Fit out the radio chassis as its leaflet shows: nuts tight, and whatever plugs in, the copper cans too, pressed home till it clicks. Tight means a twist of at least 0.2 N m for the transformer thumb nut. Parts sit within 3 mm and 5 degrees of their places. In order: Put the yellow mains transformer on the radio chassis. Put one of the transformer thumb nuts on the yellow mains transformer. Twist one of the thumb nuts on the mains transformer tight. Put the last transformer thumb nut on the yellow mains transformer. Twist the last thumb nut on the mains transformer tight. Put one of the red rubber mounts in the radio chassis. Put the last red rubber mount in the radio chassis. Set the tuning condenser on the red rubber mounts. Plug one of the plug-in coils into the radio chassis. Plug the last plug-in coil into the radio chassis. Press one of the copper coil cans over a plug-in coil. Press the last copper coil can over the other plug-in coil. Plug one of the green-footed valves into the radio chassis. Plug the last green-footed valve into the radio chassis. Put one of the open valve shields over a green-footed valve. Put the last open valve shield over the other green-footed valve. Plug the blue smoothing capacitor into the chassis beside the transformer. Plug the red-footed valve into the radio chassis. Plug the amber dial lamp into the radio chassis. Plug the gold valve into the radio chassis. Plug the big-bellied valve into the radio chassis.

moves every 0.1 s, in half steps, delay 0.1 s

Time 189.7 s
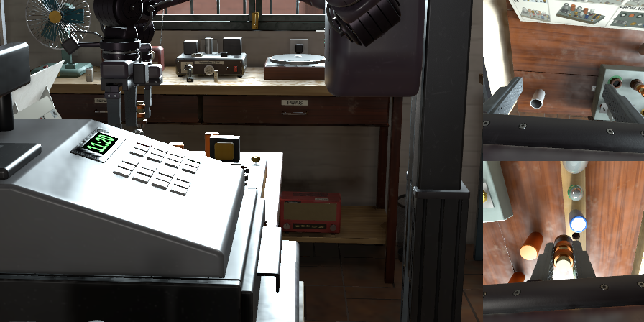C515 R435597737500600501400500506024e501508766 L446575592500600500508500600110e515482569

R555512413e492506489
R555514413e488506482
R556512410e486498474
R557512412e484492466
R557512412e482496462
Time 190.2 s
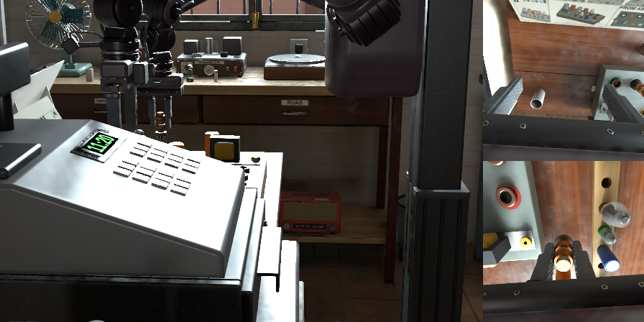C515 R450600713500600501400500506024e500507763 L446575592500600500508500600110e515482569

R556512415
R554512416
R549510423
R546510434
R536508449
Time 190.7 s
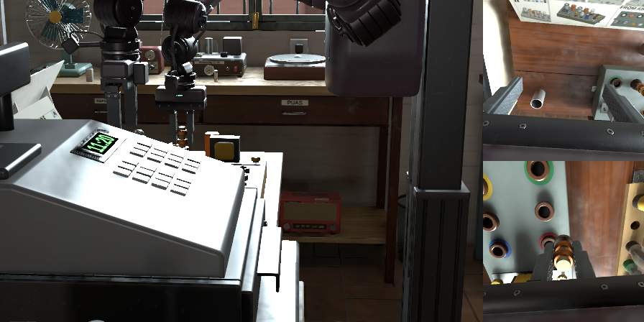C515 R464604689500600501400500506024e495509751 L446575591500600500508500600110e515482569

R526504465
R514502483
R505500497
hold
hold
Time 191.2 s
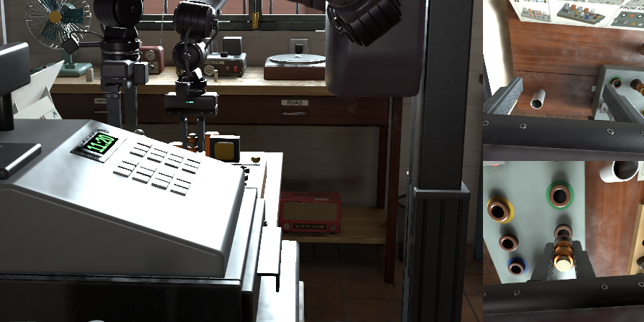C515 R470606680500600500400500506024e493510746 L446575591500600500508500600110e515482569

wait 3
R502498504
hold
hold
R501498502
hold
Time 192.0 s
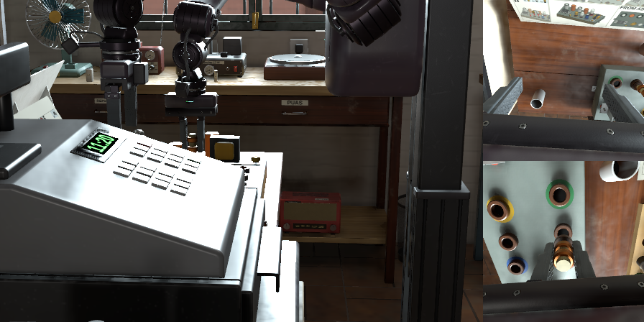C515 R470606681500600500400500506024e493510746 L446575591500600500508500600110e515482569

R503500501
R504506503
R504510503
R502510504
R502510504
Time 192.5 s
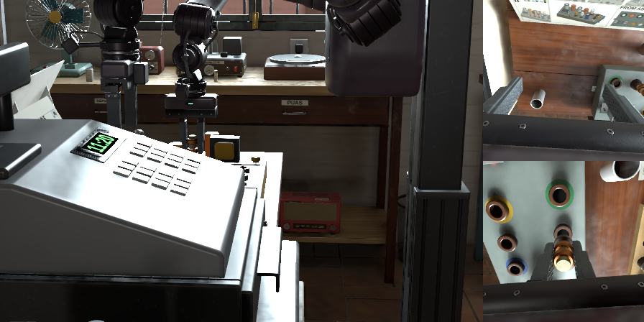C515 R470607680500600500400500506024e492511746 L446575591500600500508500600110e515482569

R504510503
R503508501
R503508501
R504510503e498502492
R502510504
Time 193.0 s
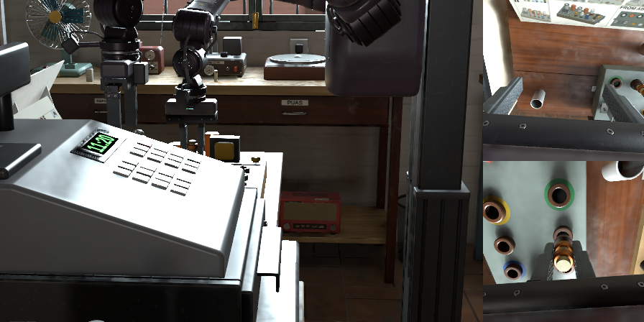C515 R470610681500600500400500506024e492513746 L446575591500600500508500600110e515482569

R502508504
R504508503
R503508501
R501508502
R501508502
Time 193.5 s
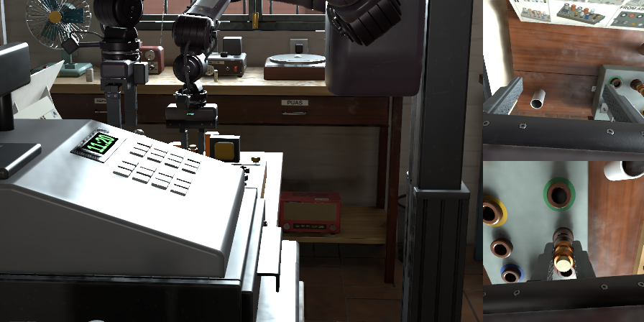C515 R470613681500600500400500506024e492514745 L446575591500600500508500600110e515482569

R503508501
R504510503
R502508504
R501506502
R501508502
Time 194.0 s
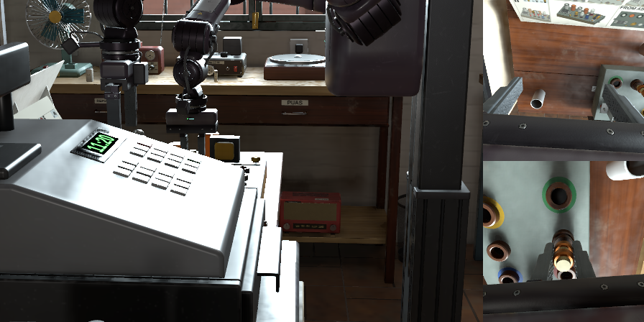C515 R470615681500600500400500506024e492515745 L446575591500600500508500600110e515482569

R501508502
hold
hold
R501502502
R501498502500502500514
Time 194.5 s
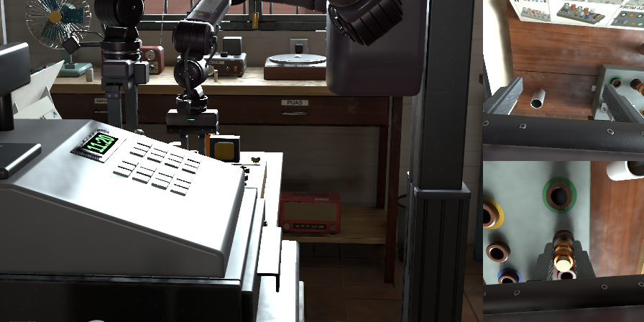C515 R470615681500600500400500506024e491516745 L446575591500600500508500600110e515482569

R501498502500502500512
hold
hold
hold
hold
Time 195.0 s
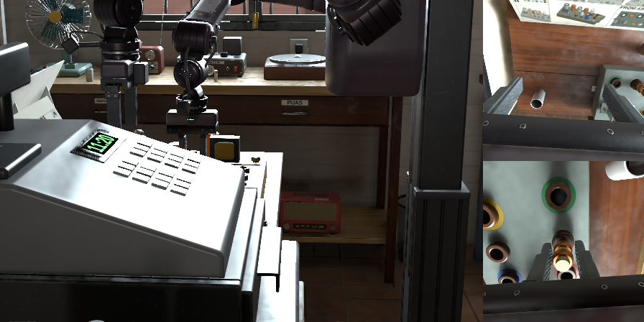C515 R470615681500600500400500506036e491516745 L446575591500600500508500600110e515482569

R503498505500500500524
R498496522500502500500
R494494542500506500500
R491492562500516500500
R487492576500524500500e520490553
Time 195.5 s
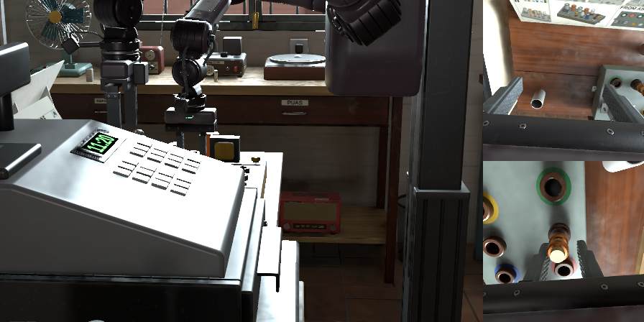C515 R469615685500600500400500509043e492515749 L446575591500600500508500600110e515482569

R482492587500530500500
R481492595500532500500
R481490599500534500500
R481492599500534500500
R481492599500534500500e534498550
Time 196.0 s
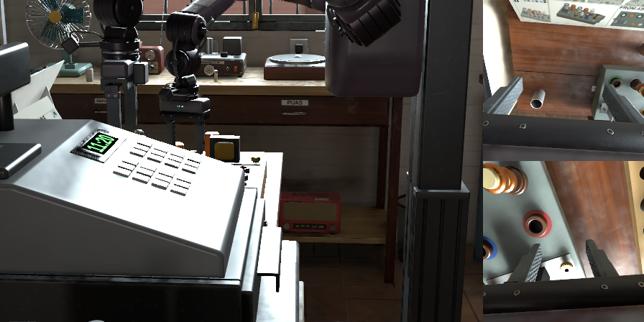C515 R463613709500600500407500536060e501514766 L446575591500600500508500600110e515482569

R481492599500534500500e532498542
R480492597500534500500e533500539
R482496596500532500500e528502530
R483498589500530500500
R484500579503526501500
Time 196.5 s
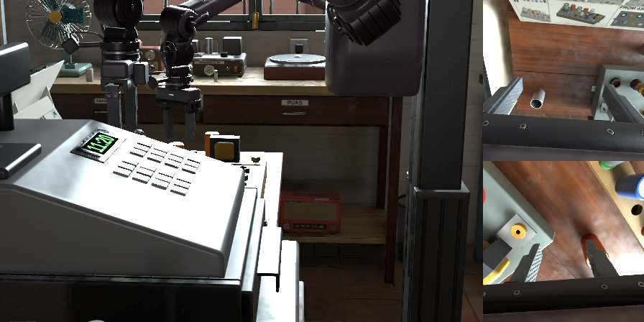C515 R457611736500600499423501564060e511513780 L446575592500600500508500600110e515482569

R490508560503518501500
R494514542500510500500
R498510522
hold
hold
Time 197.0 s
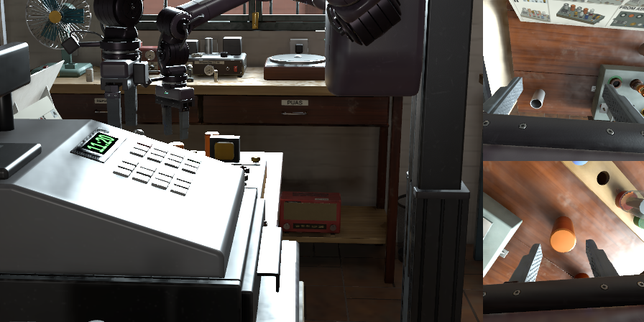C515 R454613751500600500434501575060e515515784 L446575592500600500508500600110e515482569

hold
hold
R502498499
R501498497
hold
hold
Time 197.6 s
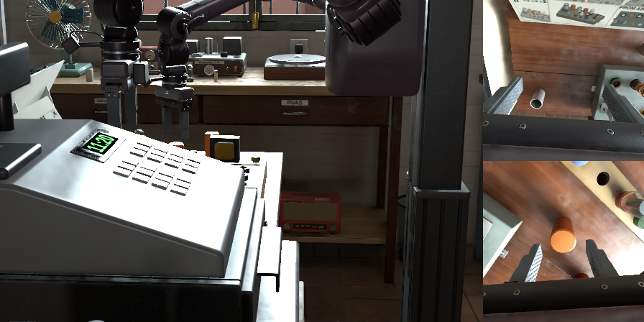C515 R454613751500600500434500575060e515515783 L446575592500600500508500600110e515482569

hold
R504518500
R504540500
R502550499
R502550499
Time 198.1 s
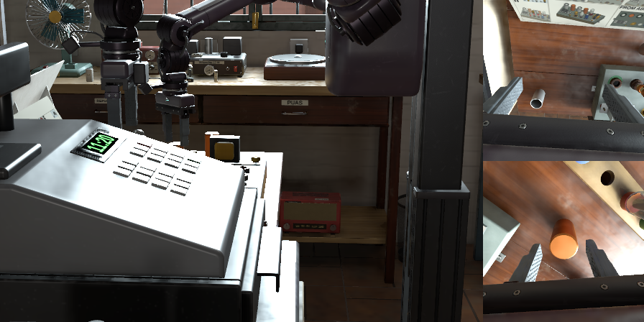C515 R454619751500600500434500575060e514517783 L446575592500600500508500600110e515482569

R503540501
R503526501
hold
hold
R502498499501500502467
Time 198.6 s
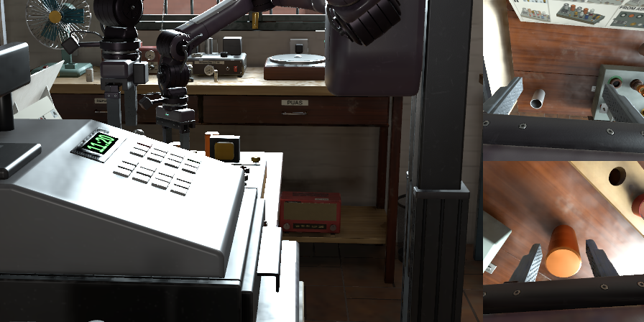C515 R454627750500600500434500575060e512522782 L446575592500600500508500600110e515482569

hold
hold
hold
hold
hold
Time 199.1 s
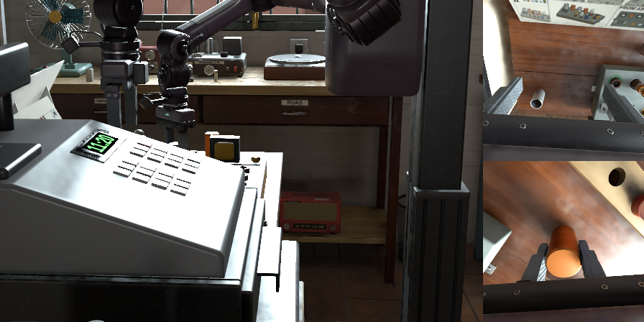C515 R454627750500600500434500575040e512522782 L446575592500600500508500600110e515482569

R503496501
R503480501e498486496
R502462499 Le492502507
R503442494500498500500
R503426485499494498500
R507418471499486498500
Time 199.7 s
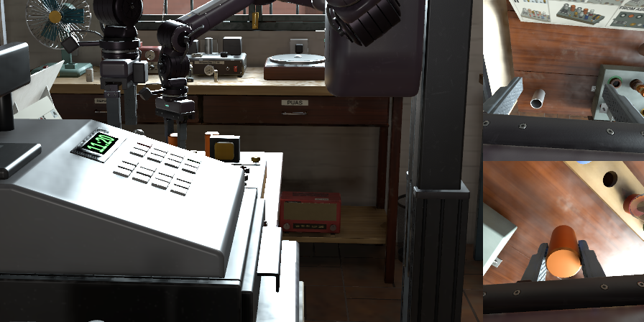C515 R454619750499600500433499574039e513517782 L446575592500600500508500600110e515482569

R507412455500482500500
R509420442502480499500
R512430430500480500500e480456468
R512440418500480500500e475452459
R513450411500480500500e470456450
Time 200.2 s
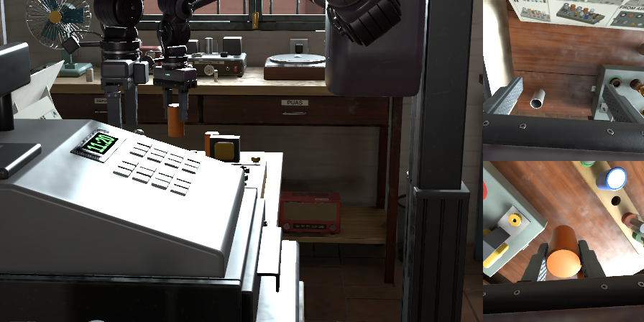C515 R456598737500600500422500563039e513506780 L446575592500600500508500600110e515482569

R513460406499480498500e469458444
R514468405499480498500e468468442
R516476405500480500500e468482442
R515482403498480501500e468486438
R515484403498480501500
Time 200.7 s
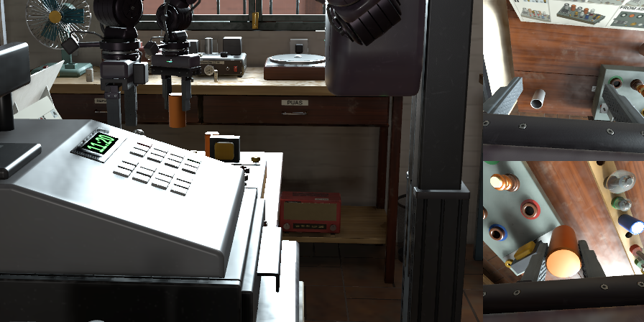C515 R459587711500600501411500546039e505496765 L446575591500600500508500600110e515482569

R514484401498480501500e473482426
R516488400499480498500e477478417
R515486403500480500500e482482417
R515488403498480501500e484494420
R515490403498480501500e485500419
